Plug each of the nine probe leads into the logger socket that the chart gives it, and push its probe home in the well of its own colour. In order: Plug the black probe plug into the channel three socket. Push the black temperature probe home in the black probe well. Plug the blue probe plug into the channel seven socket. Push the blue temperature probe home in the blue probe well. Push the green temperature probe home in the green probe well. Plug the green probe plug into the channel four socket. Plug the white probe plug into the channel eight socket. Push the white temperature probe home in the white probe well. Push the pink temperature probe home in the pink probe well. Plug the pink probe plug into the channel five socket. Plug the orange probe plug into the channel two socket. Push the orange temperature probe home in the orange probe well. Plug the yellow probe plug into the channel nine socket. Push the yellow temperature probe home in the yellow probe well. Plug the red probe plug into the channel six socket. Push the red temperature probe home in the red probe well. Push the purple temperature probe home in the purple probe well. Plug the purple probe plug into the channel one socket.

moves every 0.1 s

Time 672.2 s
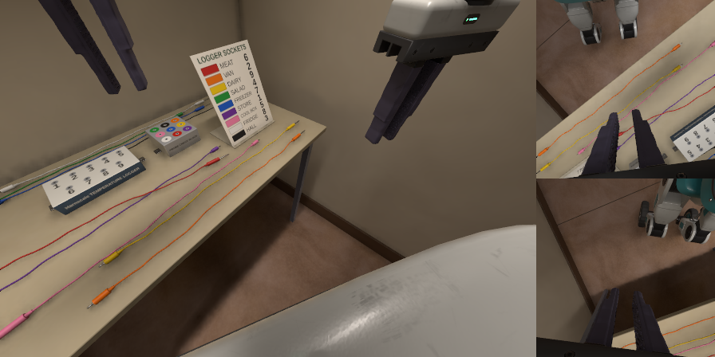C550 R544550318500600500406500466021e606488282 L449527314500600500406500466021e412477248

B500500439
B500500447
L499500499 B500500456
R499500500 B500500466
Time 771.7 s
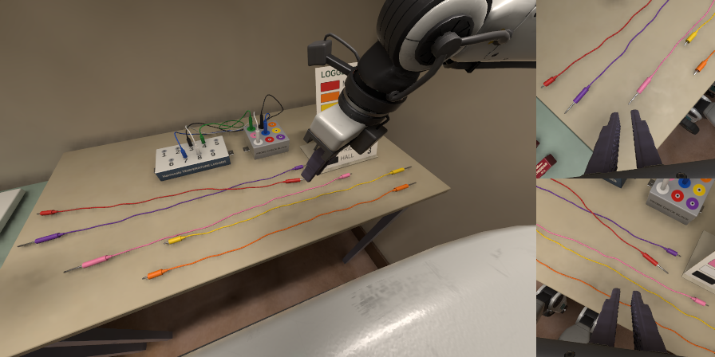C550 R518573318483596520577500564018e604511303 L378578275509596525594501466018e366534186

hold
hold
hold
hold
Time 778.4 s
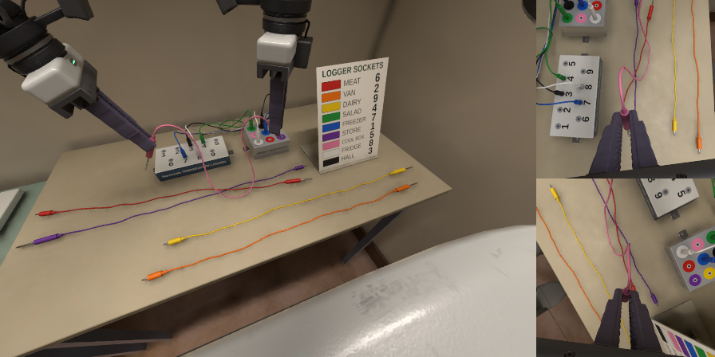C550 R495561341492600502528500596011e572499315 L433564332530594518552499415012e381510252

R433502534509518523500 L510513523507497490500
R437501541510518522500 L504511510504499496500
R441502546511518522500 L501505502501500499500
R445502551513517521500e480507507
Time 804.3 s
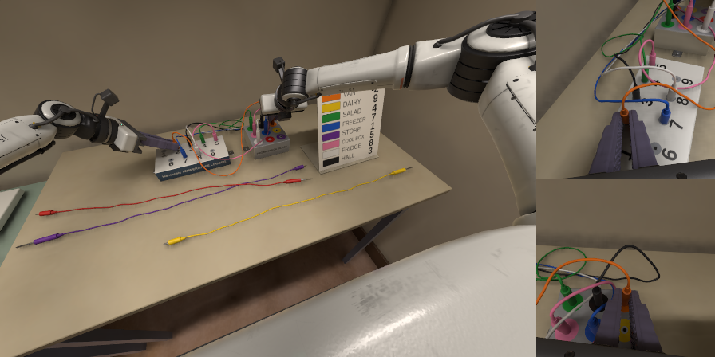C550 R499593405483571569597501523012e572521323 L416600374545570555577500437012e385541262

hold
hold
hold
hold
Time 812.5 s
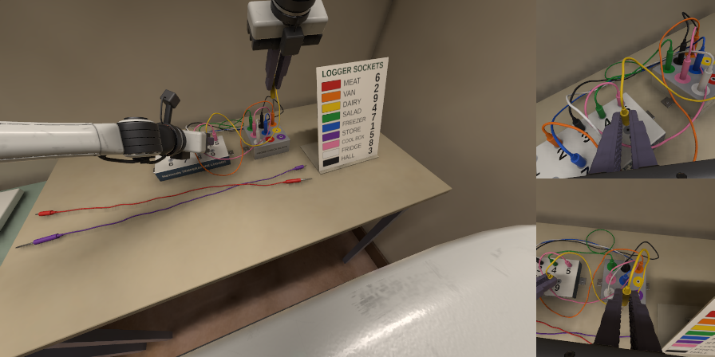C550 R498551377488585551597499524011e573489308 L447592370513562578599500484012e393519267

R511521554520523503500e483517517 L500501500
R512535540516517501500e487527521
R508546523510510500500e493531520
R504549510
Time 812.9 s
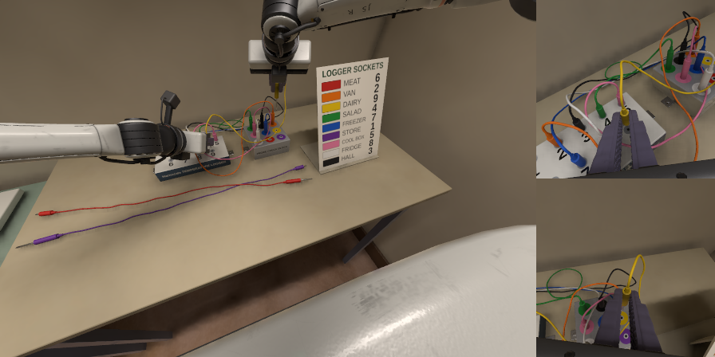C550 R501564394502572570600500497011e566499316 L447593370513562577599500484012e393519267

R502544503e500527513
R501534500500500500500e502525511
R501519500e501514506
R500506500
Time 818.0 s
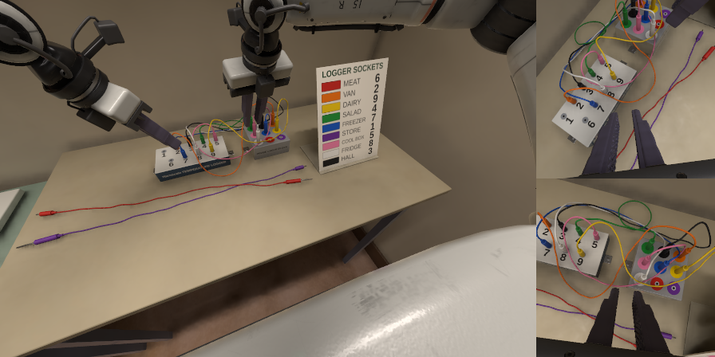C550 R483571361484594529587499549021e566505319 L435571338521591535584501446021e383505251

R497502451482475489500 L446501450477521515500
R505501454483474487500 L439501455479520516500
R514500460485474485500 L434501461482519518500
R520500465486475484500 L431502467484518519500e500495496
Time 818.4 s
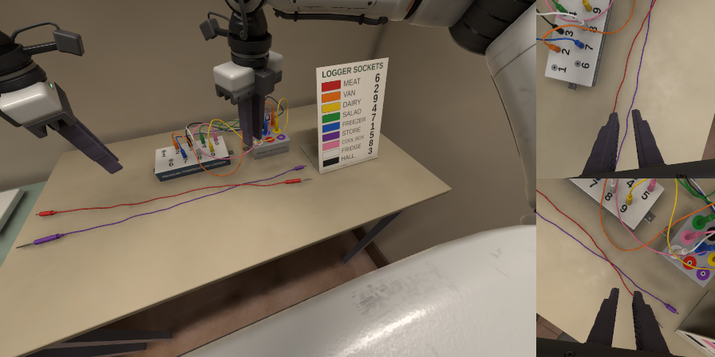C550 R486571342498600502562499579021e561506320 L409571319503600504564501423021e380505247

R526501472488475483500 L427502474486517519500e501495497
R530501481490475482500 L425501481487517519500e501497499
R533501490491475481500e484495499 L424501487488517520500e501500501
R534501498493475480500e482486494 L423501493490517521500e501501501
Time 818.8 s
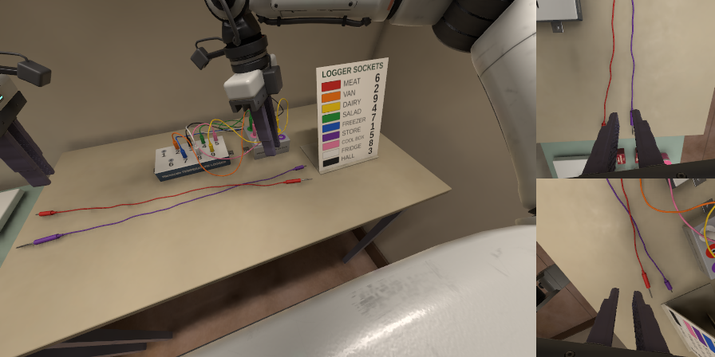C550 R500572335527596492528500596021e555505320 L377571312476596489542500409021e380504245

R533504507496475480500e480484492 L424504499492516521500e500503502
R530507515498476480500e480490494 L426507504493515521500e499505504
R526518520499478482500e478496497 L434516509495514519500e497513505
R520530523500480484500e479506501 L444527511497512517500e494523505
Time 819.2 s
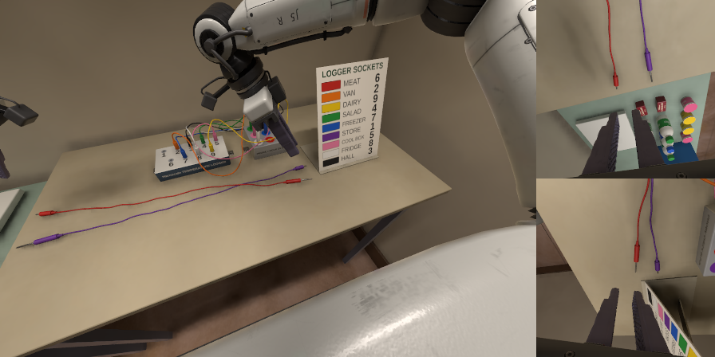C550 R511576340551586502497500600021e546500318 L351575313451587488524500403021e379507247

R512538518501486489500e483516505 L462539509498509512500e492528506
R505544509501494495500 L481547506499505507500e493531506
R502542503501498499500e494525509 L492545503e495527505
R500535501e497523508 L497537501
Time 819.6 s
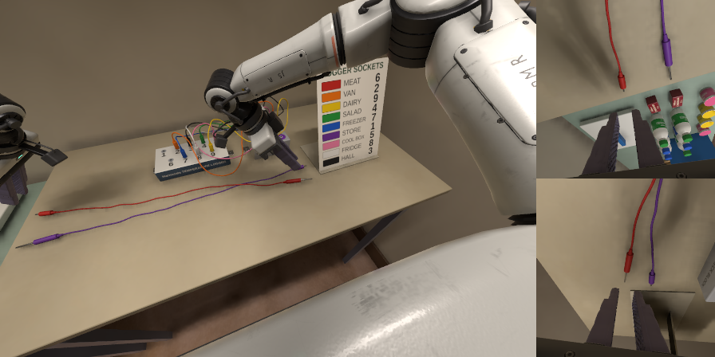C550 R515595345560580510483500599021e541509321 L340594315441580490515499401021e377519249

R499521500 L500523500501500501500
hold
R500501500500500500500 L500501500
hold
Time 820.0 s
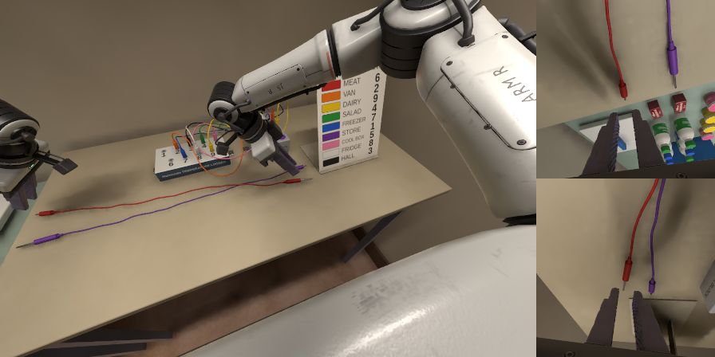C550 R514599345560580510483500599021e540513322 L340598315440580491515500401021e376522250

hold
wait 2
R500499500
hold
hold
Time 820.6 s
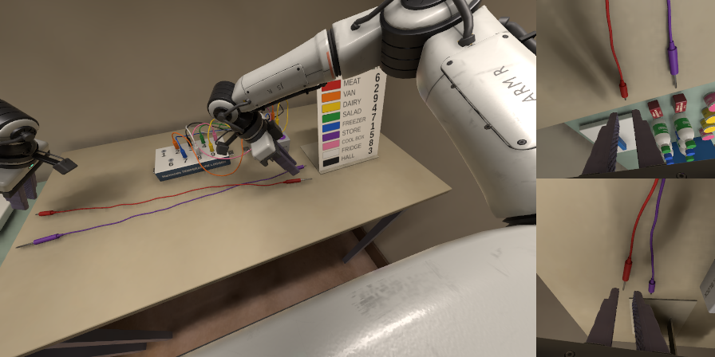C550 R514598345559580510483500599021e540512322 L341598315441580491515500401021e377522250

R499508499501500495500 L501509499499500505500
R497517498502500491500 L502518499498499509500
R497523498501500491500 L502524499498499509500e506518513
R498523499501501493500 L501522500499500507500e503520508
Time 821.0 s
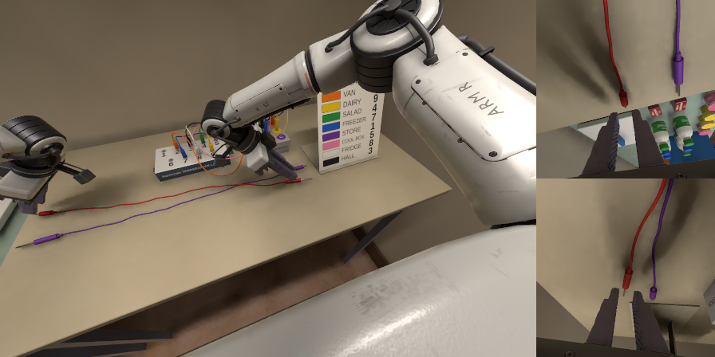C550 R514604345567573511484500599021e532518321 L341605315433573489516500401021e379526254

R499520499501500496500 L501520499500500504500e502517506
R500517500 L501516500500500502500
R500510500 L501509500
L500503500
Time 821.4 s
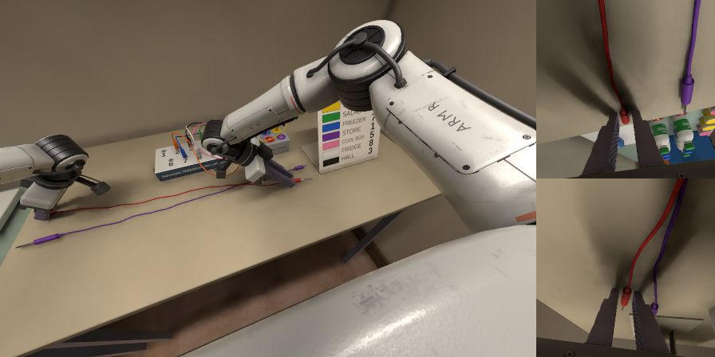C550 R514611344570571512484500599021e528524321 L342611315430570488516500401021e379531256

hold
hold
R500501500500500500479 L500502500500500499479
hold
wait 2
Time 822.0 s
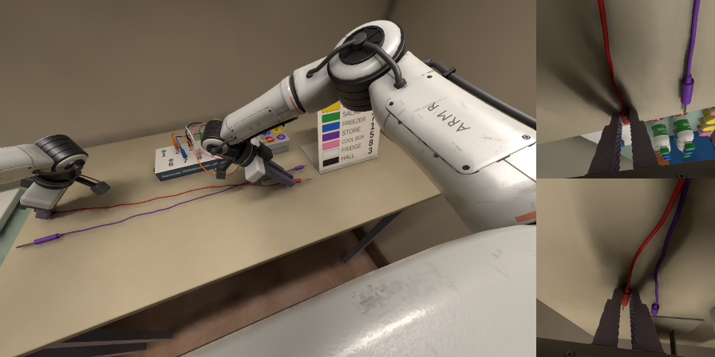C550 R513611344570571512484500599013e528524322 L341611315430571489516500401013e379531256

hold
hold
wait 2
R498486500500501501500 L502487500500499498500
R496468497500502503500 L506469500501499496500
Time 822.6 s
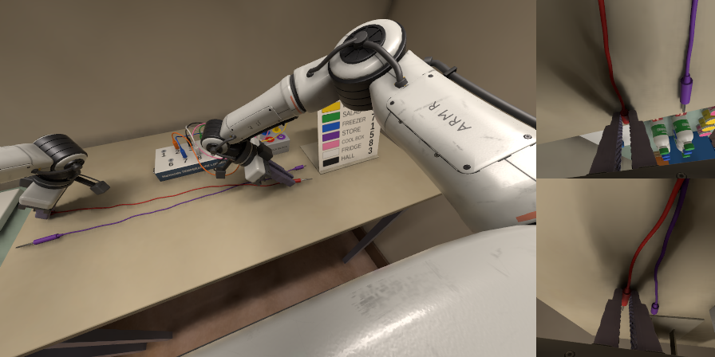C550 R513611344570571511484500599012e529523321 L342611315431571488516500401011e379530255

R495450493499504504500 L512450499502498493500
R493439491499506505500 L517440499502497491500
R490434489499507507500 L524438501502496486500
R488435486499509509500e513458486 L533443503503494482500
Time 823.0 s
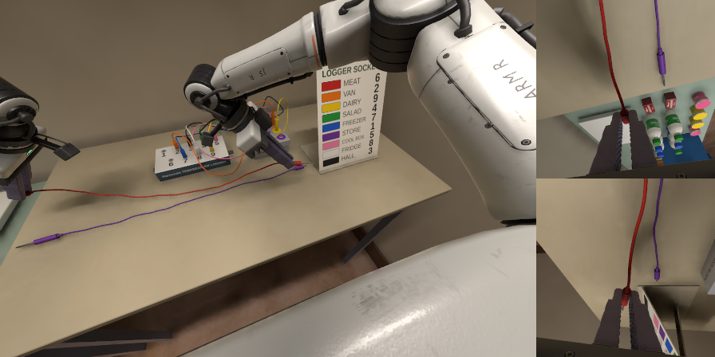C550 R510588341565576507490500600012e536508319 L348589315440579489519501402011e377518249

R482438483500512513500e512457482 L546455508505492476500
R476441482501515517500e514464483 L557469515508491471500
R469450484501519521500 L562485522509491469500
R463460489503522524500 L564495528511491468500
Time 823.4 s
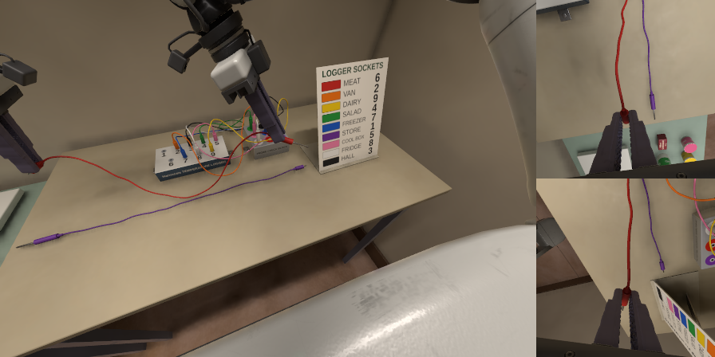C550 R499559333542591495514499599012e542492313 L373571321481598494533500406011e380513251

R461473498506522525500 L563501534512491468500
R461484508508522525500 L560501539514490469500
R465493519510523524500 L557501545515490470500
R469498528513523523500 L552503548516490470500e498522505
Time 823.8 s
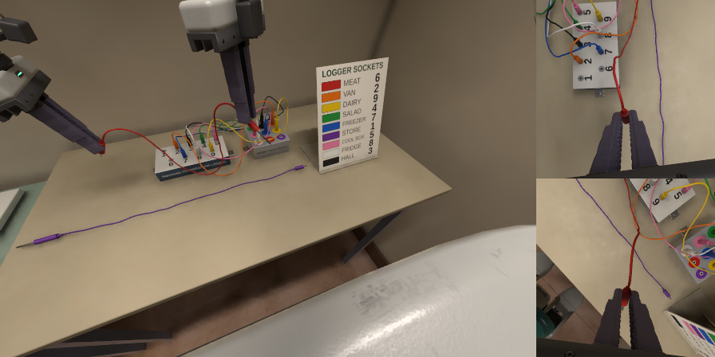C550 R485551335509600496543500590012e550489311 L396571335521597511545500410011e380520255

R476500536515522522500 L544509549517491471500
R485500543517522521500 L535516546517491474500
R498501551519522519500 L522531534512493481500
R511501555520522517500 L511543521508495489500
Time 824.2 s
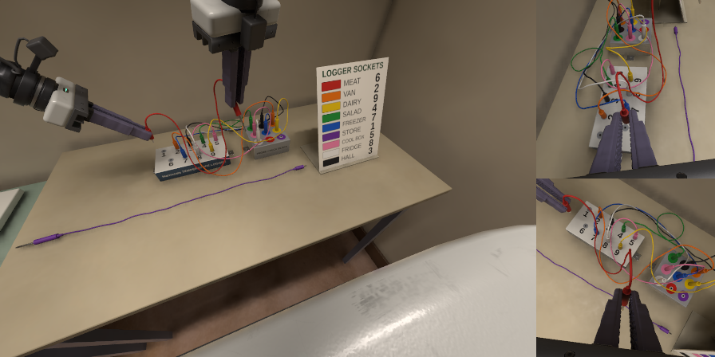C550 R476551354478594526574499567012e562488310 L415578356556574537556499417011e380534256

R527503556521522515500 L504544510
R538507552521521513500 L501535502
R540519542518517510500e534517501 L500520500
R534532531513513506500e529533512 L499508500500500500500
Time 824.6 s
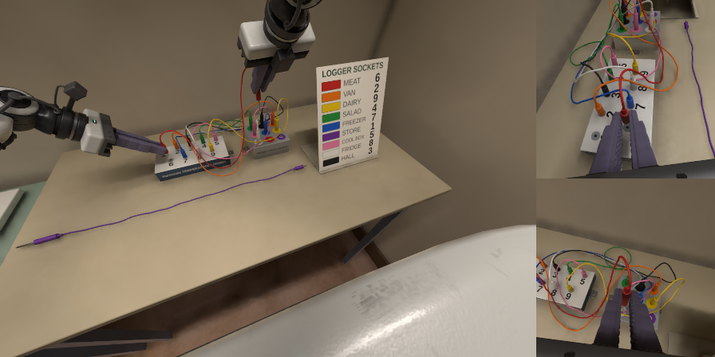C550 R490555376473576559591500542012e577492309 L416592359558571541558500419011e380543256

R521543519508508504500e518537516 L499502500
R509546509
R503542502502501500500
R501533500
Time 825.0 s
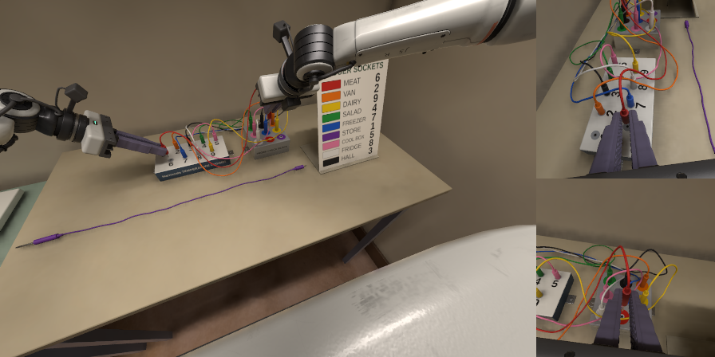C550 R496574381475571566594500535012e581505314 L416593359558571541558500419011e380543256

R500519500
hold
Re501503501
hold
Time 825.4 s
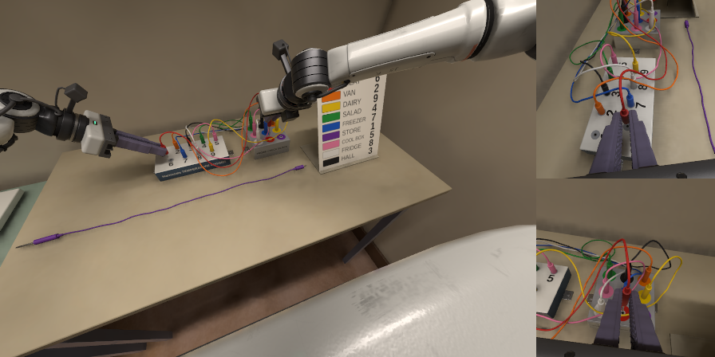C550 R496579381475570567594500535012e581507316 L416593359558571541558500419011e380543256

hold
hold
hold
R499504503
R498508506499500501500
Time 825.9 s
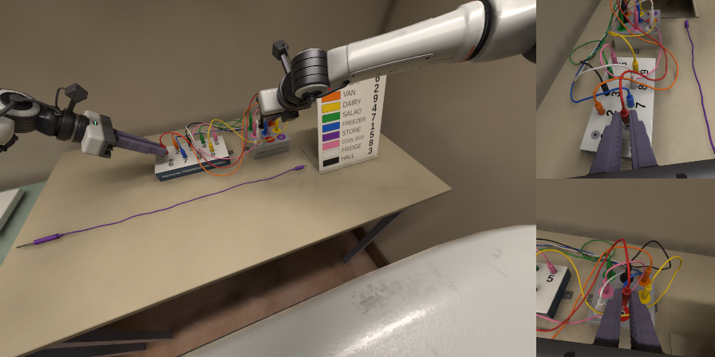C550 R496579382475570566594500535012e581508316 L416593359558571541558500419011e380543256

R498508505
R500506500
R506503492
R513501484
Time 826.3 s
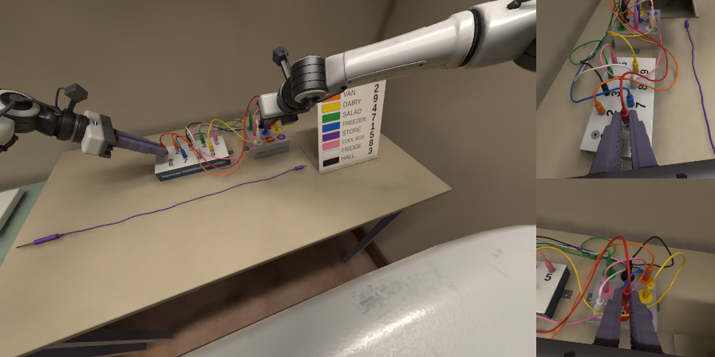C550 R496582381475571566594501535012e582510317 L416593359558571541558500419011e380543256

R517500480
R517500480e523511492
R516501481
R514501484
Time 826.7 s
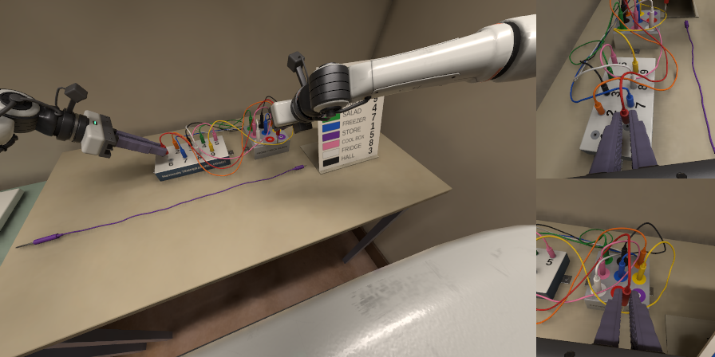C550 R503582373474571566594501535012e591513313 L416593359558571541558500419011e380543256

R509500490
R502500498
R491499511
R482497521
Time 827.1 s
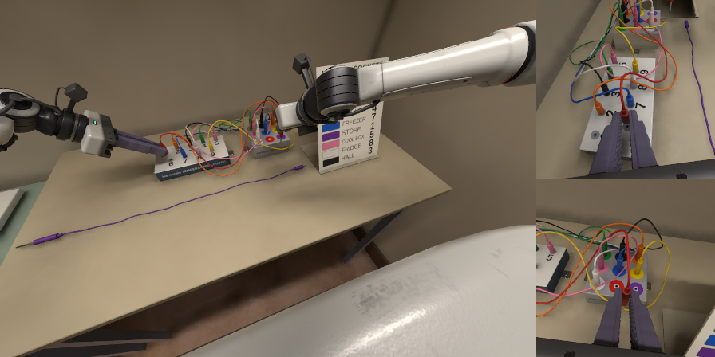C550 R505582371475571566594501535012e592513313 L416593359558571541558500419011e380543256

R478495525
R479493524e476494510
R488495514e486495505
R496497505e496498501
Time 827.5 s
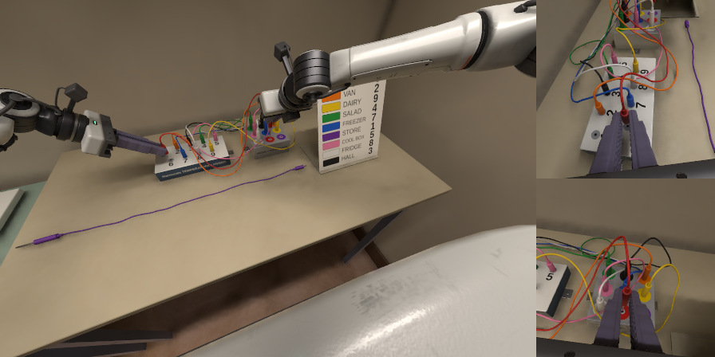C550 R496580381475571566594501535012e583511317 L416593359558571541558500419011e380543256

hold
hold
R501503499 L500503501
R501505499 L501507501
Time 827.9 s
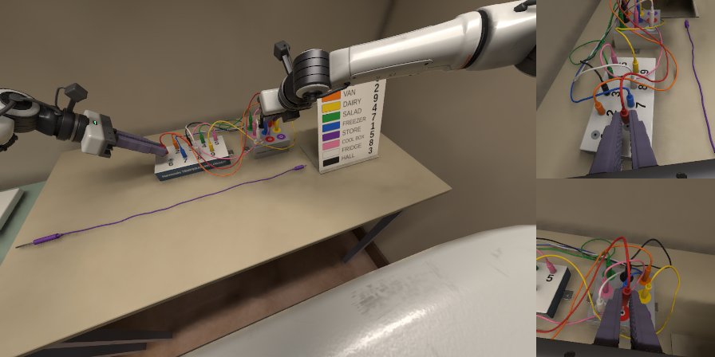C550 R496580381474571566594501535012e583511317 L416593359558571541558500418011e380543256

R501508500 L501509501
R501509500 L500509500
R500511500 L500509500
R500511500 L500509500
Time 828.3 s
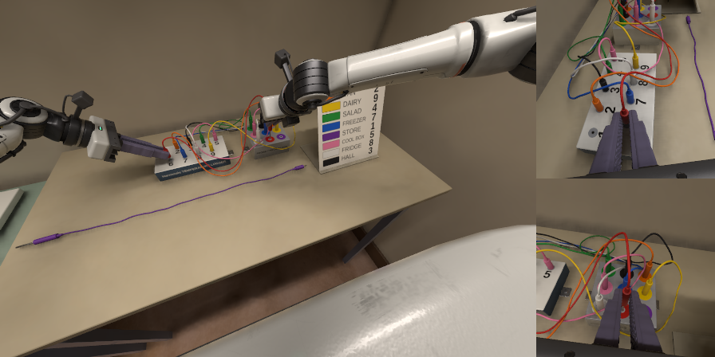C550 R496584381474571566594501535012e583513317 L416597359558571541558500419011e380545256

R500507500 L500506500
hold
R500501500 L500504500499499500500
hold
